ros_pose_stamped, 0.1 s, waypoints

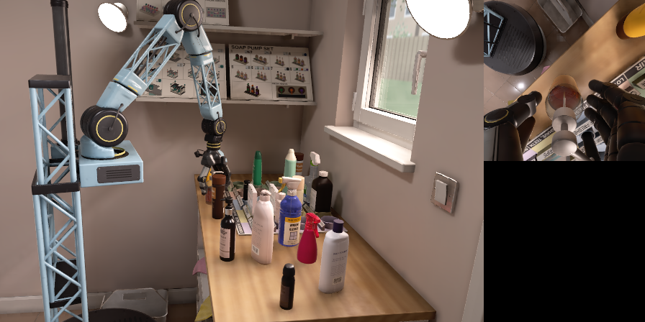R 514 136 77, 0 0 -100, 86 52 0, 83, tips 0 -54 176, 30 52 178, 0 53 178, -30 52 178. Camera -28 -1454 644, 38 89 -25, 92 -38 4
pose: {position: {x: 0.5140, y: 0.1359, z: 0.0774}, orientation: {x: -0.491, y: -0.871, z: -0.001, w: 0.000}}
gripper: {position: 0.0835}
thumb: {thumb_x: 0.0000, thumb_y: -0.0542, thumb_z: 0.1757}
index: {index_x: 0.0303, index_y: 0.0523, index_z: 0.1777}
middle: {middle_x: 0.0000, middle_y: 0.0526, middle_z: 0.1779}
ring: {ring_x: -0.0303, ring_y: 0.0522, ring_z: 0.1780}

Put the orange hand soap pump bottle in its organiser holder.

pose: {position: {x: 0.5138, y: 0.1360, z: 0.0776}, orientation: {x: -0.498, y: -0.867, z: -0.002, w: 0.000}}
gripper: {position: 0.0651}
thumb: {thumb_x: 0.0000, thumb_y: -0.0438, thumb_z: 0.1757}
index: {index_x: 0.0303, index_y: 0.0415, index_z: 0.1777}
middle: {middle_x: 0.0000, middle_y: 0.0418, middle_z: 0.1779}
ring: {ring_x: -0.0303, ring_y: 0.0415, ring_z: 0.1780}
